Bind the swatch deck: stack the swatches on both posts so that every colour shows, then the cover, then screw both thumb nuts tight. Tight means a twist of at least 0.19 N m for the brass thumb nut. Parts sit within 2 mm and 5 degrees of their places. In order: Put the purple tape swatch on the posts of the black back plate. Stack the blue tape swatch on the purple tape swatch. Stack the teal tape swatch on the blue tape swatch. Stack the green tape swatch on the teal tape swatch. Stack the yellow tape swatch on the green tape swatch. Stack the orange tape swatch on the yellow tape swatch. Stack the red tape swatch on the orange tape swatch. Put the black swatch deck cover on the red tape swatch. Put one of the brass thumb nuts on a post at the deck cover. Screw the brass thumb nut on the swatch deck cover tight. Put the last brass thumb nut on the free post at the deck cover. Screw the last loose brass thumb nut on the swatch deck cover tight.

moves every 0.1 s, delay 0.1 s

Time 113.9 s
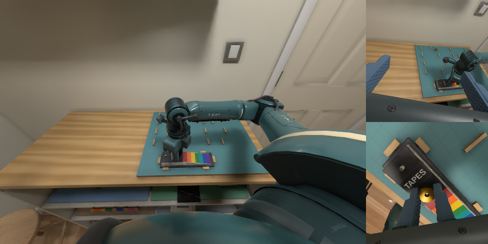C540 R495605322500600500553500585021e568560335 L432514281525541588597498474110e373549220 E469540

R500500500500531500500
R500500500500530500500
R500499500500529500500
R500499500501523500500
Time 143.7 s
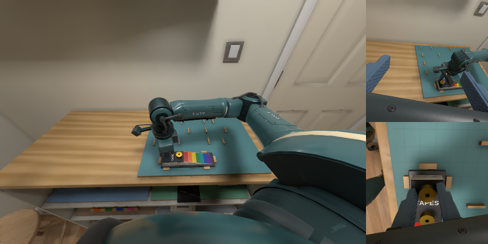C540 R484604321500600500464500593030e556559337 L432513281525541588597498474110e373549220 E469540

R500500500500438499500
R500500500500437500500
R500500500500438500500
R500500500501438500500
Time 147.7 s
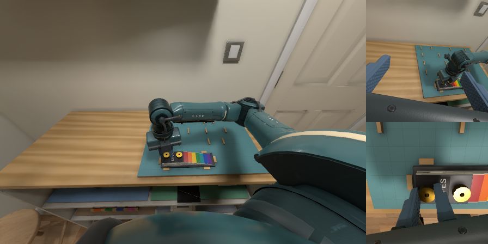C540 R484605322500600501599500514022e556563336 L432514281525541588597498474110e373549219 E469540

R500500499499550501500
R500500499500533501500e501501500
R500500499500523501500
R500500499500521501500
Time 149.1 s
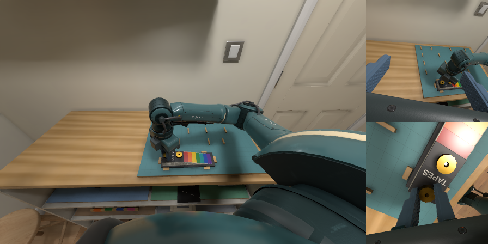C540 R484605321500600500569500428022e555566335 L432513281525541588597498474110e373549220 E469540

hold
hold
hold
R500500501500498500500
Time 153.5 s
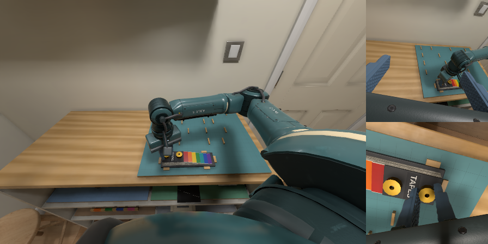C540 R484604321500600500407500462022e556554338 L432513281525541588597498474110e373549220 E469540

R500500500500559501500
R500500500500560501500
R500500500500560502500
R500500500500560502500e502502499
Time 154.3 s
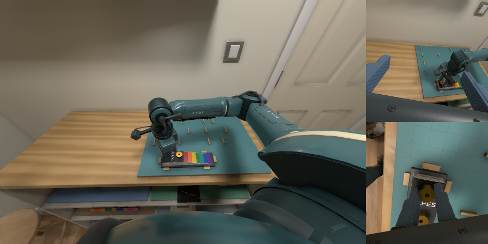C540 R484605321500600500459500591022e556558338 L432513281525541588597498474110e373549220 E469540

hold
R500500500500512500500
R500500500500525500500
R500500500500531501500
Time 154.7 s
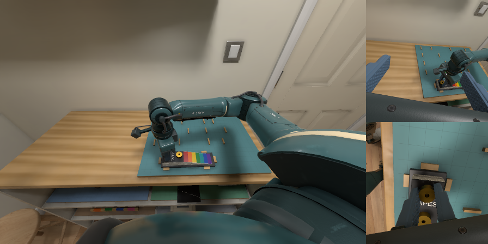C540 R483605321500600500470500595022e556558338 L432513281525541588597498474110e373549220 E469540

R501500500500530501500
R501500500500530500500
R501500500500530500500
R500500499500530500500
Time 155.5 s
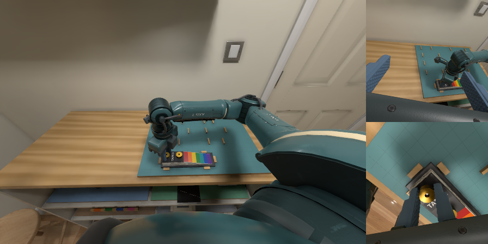C540 R484605322500600500554500584022e556561337 L432513281525541588597498474110e373549220 E469540

R500500499500530500500e500500500
R500500499500530500500
R500500499500530501500
R500500499500531501500
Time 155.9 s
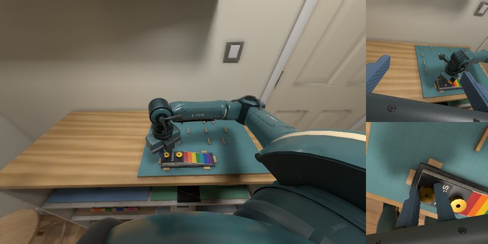C540 R484605322500600500584500554022e556561337 L432514281525541588597498474110e373549220 E469540

R500500499500531501500
R500500499500530501500
R500500499500530501500
R500500499499530501500
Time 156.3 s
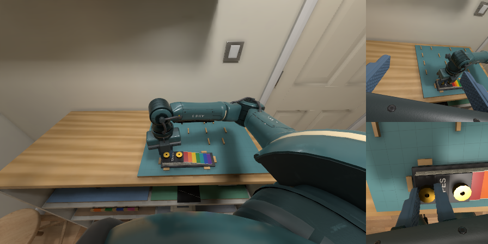C540 R484605322500600501599500513022e556563336 L432514281525541588597498474110e373549220 E469540

R500500499499529501500
R500500499499522501500
R500500499500515501500
R500500499500511501500
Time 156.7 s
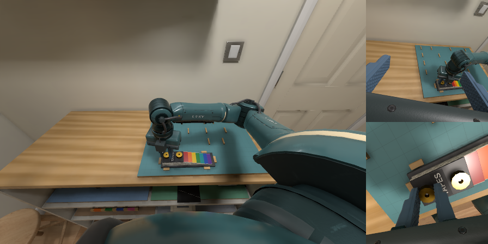C540 R484605322500600500597500478022e556565336 L432514281525541588597498474110e373549220 E469540

R500500499500511500500
R500500499500511500500
R500500500500497500500
hold
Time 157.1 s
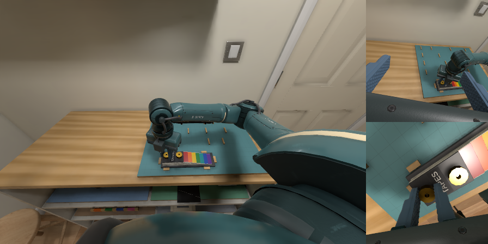C540 R484605322500600500594500465022e556565336 L432514281525541588597498474110e373549219 E469540

hold
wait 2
R500500500500504500500
R500500500500509500500
R500500500500512500500e501494502
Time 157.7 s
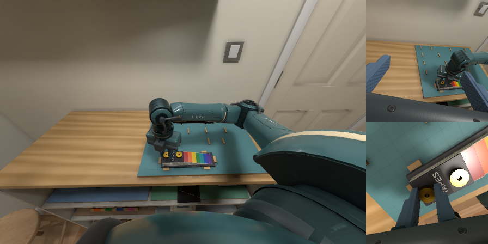C540 R484605322500600500595500469022e556565336 L432514281525541588597498474110e373549220 E469540

R500500500500512500500e502490503
R500500500500497500500e500503499
hold
hold
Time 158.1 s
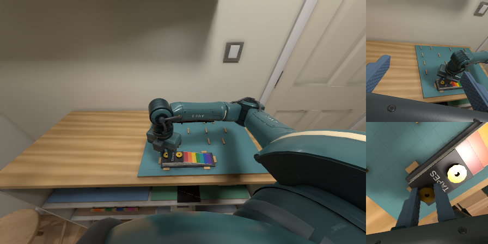C540 R484605322500600500592500461022e556564336 L432514281525541588597498474110e373549220 E469540

hold
hold
R500500500500499500522
hold
R500500500500500500500
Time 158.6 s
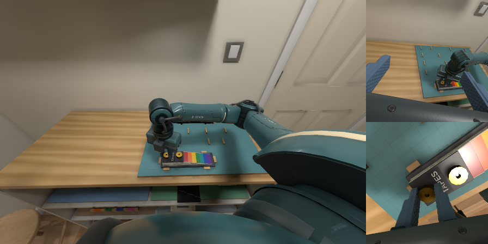C540 R484605322500600500593500464028e556565336 L432514281525541588597498474110e373549220 E469540

hold
hold
hold
R500499500
R500495500
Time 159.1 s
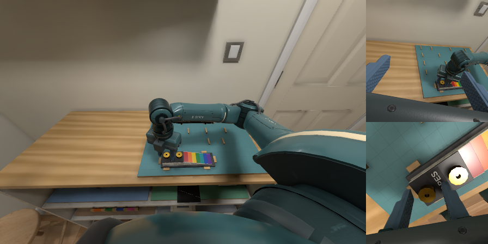C540 R484605322500600500593500464044e556565336 L432514281525541588597498474110e373549220 E469540

R501488501e501487504
R506479505502500501500e506478505
R513472511504500502500e517468505
R522467518507500503500e527468501
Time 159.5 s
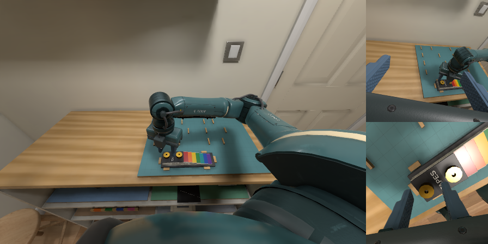C540 R485599323499600502593502464044e557560337 L432514281525541588597498474110e373549220 E469540

R529465524509500504500e538472496
R533464528510500505500
R535465529511500505500
R534465529511500504500
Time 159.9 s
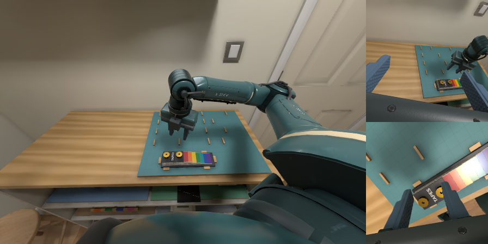C540 R497584333492599515593513465044e571549336 L432513281525541588597498474110e373549220 E469540

R531469526510500503500
R522478519507500503500
R514486512505500502500
hold
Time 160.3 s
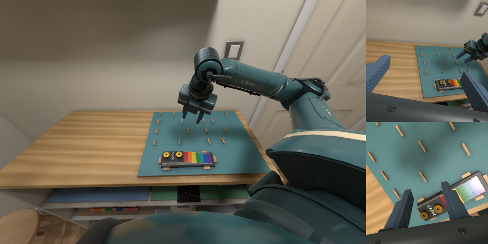C540 R508573342487595527592522467044e586544329 L432513281525541588596498474110e373549220 E469540

hold
R500500500
hold
hold
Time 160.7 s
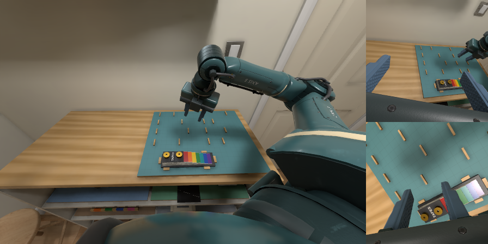C540 R509572343487595529592522468044e588543328 L432513281525541588597498474110e373549220 E469540

hold
hold
hold
hold
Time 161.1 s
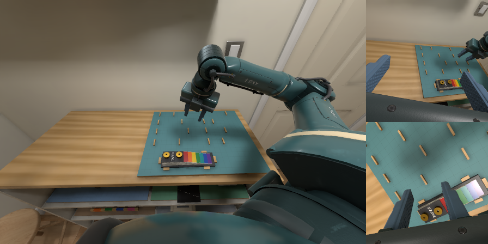C540 R509572343487595529592522468044e588543328 L432513281525541588597498474110e373549220 E469540

hold
hold
hold
hold
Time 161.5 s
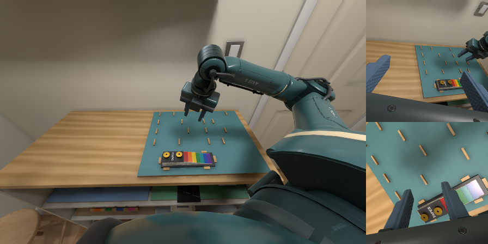C540 R509572343487595529592522468044e588543328 L432513281525541588597498474110e373549220 E469540

done
